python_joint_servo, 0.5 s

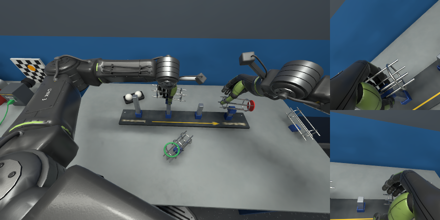R joints 95 38 -88 110 -116 61 -93, 519 -28 1051, 0 43 -90, 100 1 1, 50, tips 15 14 124, 21 80 126, 4 79 125, -12 80 121, -28 82 109. L joints 86 44 -84 117 54 -96 87, 485 180 986, -4 3 -100, -95 -32 3, 24, tips 16 -26 124, 22 -64 126, 4 -64 126, -13 -58 121, -27 -60 109. Torso joints 419. Base. Camera 95 32 1385, 60 27 -75, 40 -91 0
right.servo_j([1.666, 0.661, -1.542, 1.912, -2.031, 1.070, -1.623])
right.gripper.move(0.050)
right.move_thumb(0.015, 0.014, 0.124)
right.move_index(0.021, 0.080, 0.126)
right.move_middle(0.004, 0.079, 0.125)
right.move_ring(-0.012, 0.080, 0.121)
right.move_little(-0.028, 0.082, 0.109)
left.servo_j([1.505, 0.775, -1.464, 2.044, 0.937, -1.682, 1.521])
left.gripper.move(0.024)
left.move_thumb(0.016, -0.026, 0.124)
left.move_index(0.022, -0.064, 0.126)
left.move_middle(0.004, -0.064, 0.126)
left.move_ring(-0.013, -0.058, 0.121)
left.move_little(-0.027, -0.060, 0.109)
torso.move(0.419)
base.move(0.000, 0.000, 0.000)

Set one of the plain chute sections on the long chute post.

right.move_middle(0.004, 0.080, 0.126)
left.servo_j([1.480, 0.776, -1.476, 2.044, 0.908, -1.665, 1.529])
left.gripper.move(0.009)
left.move_thumb(0.016, -0.043, 0.119)
left.move_index(0.021, -0.054, 0.123)
left.move_middle(0.004, -0.059, 0.123)
left.move_little(-0.027, -0.059, 0.108)
